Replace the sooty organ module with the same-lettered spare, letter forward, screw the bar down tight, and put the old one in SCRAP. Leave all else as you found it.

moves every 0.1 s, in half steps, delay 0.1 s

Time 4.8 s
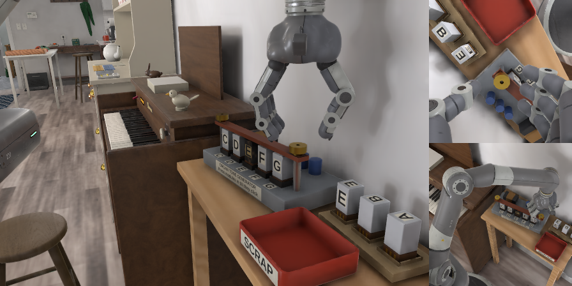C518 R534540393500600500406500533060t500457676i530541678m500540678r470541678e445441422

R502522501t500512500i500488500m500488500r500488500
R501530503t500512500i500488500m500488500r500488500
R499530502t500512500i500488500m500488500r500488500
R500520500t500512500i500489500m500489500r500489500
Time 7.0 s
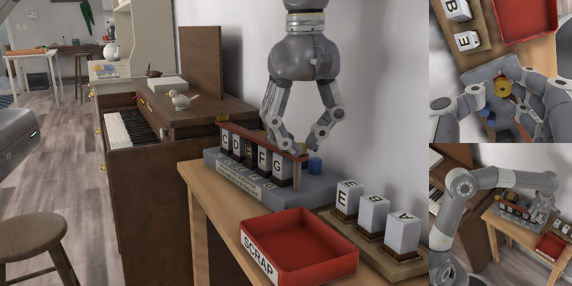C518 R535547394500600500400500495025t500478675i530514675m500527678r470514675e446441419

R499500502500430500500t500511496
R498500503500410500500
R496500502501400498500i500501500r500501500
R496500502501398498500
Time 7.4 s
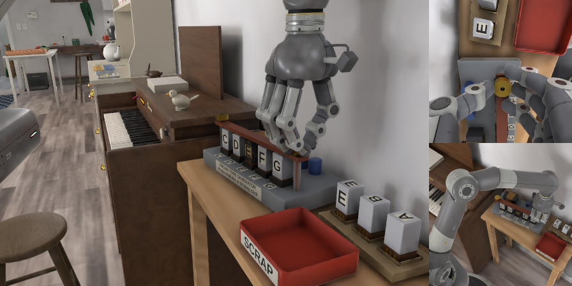C518 R535547395500600500419500441025t500478675i530514675m500527678r470514675e446438413

R496502502500398500500t500510497m500486497
R497502501500398500500
R496500500500398500500
R496502500500396500500
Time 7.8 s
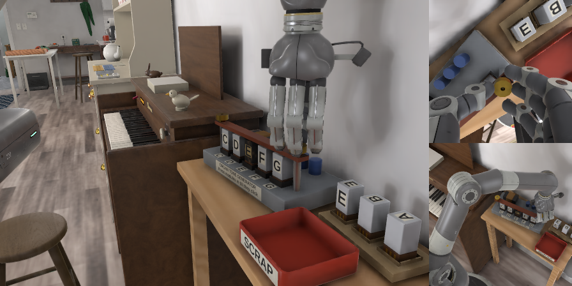C518 R534546395500600500485500401025t500478675i530514675m500527679r470514675e445436406

R496502500502398501500
R497502498502398501500
R497502498500398500500
R497502498500398500500
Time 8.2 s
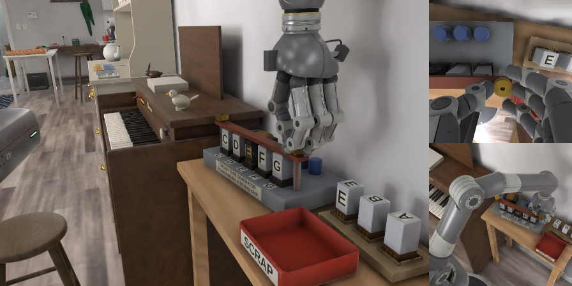C518 R533546395500600500560500420025t500478675i530514675m500527679r470514675e444435400

R499502497500398500500
R499502497500398500500
R499502497500398500500
R500502496501398503500
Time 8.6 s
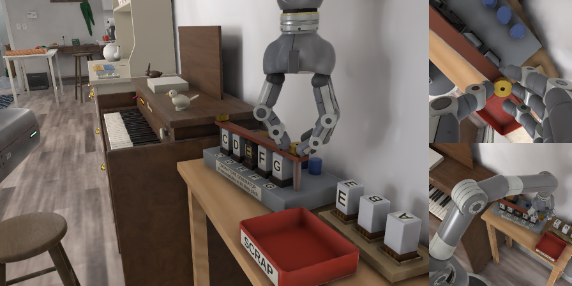C518 R533546394501600500599499486025t500479675i530514675m500527679r470514675e444434394

R500502496501398503500m500485496
R502502497500398500500
R501502498500398500500
R501502498500398500500
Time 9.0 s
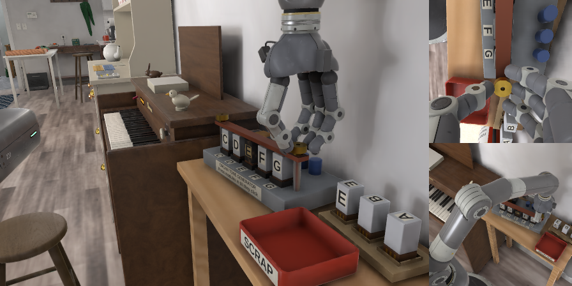C518 R533546394500600500580500560025t500478675i530514675m500527679r470514675e444434388

R504502498500396500500
R503502499500396500500
R503502499499398502500
R503502499499398502500
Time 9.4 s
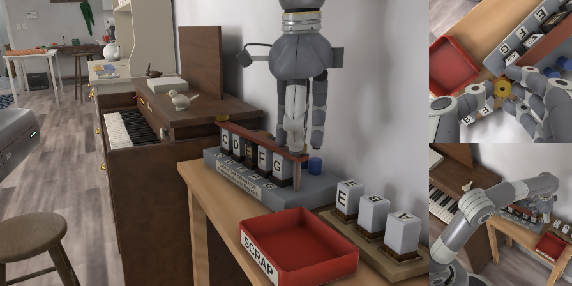C518 R534546393500600500513500599025t500478675i530514675m500527679r470514675e445435383

R503502502500398500500
R502502501500398500500
R502502501500408500500
R501502503500422500500
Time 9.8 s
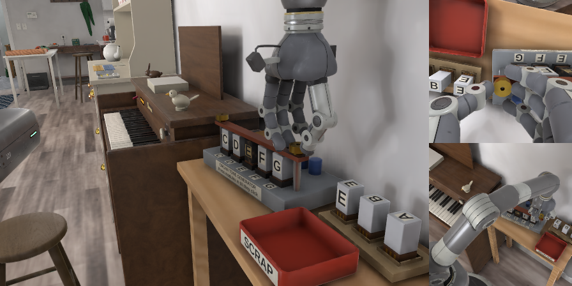C518 R534546393500600500440500580025t500478675i530514675m500526679r470514675e445437378

R501502503500448500500
hold
hold
R500502500500500500500
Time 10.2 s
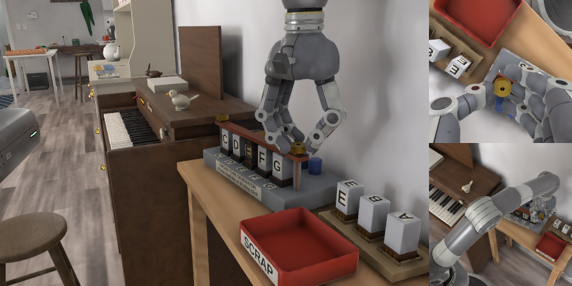C518 R534546394500600500418500558025t500478675i530514675m500526679r470514675e446437376

R500500500t500505498m500493498
R499500502t500499500m500500501
Rt500498500i500502500m500502500r500502500
R498500503500504500500t500497500i500503500m500503500r500503500
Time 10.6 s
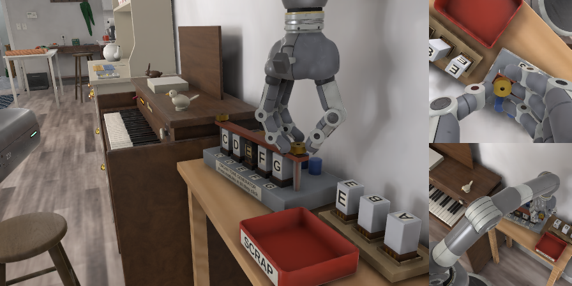C518 R534546394500600500418500557028t500476675i530515675m500528680r470515675e445437376

R496498502500514500500t500497500i500505500m500504499r500505500
R496498502500528500500t500491500i500512501m500507499r500512501
R499498502500548500500t500488500i500514502r500514502
R500498500500568500500t500489500i500512502m500503499r500512502
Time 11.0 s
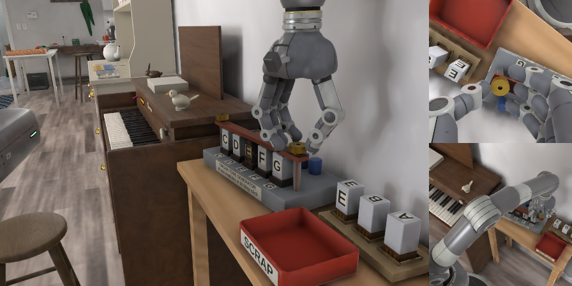C518 R534546394500600500433500574041t500469676i530525676m500533678r470525676e445436378

R500498500500584500500t500495500i500508502r500508502
R500498500500594500500t500499500i500504501m500499500r500504501
R500498500500598500500
R500500500500600500500i500501500r500501500
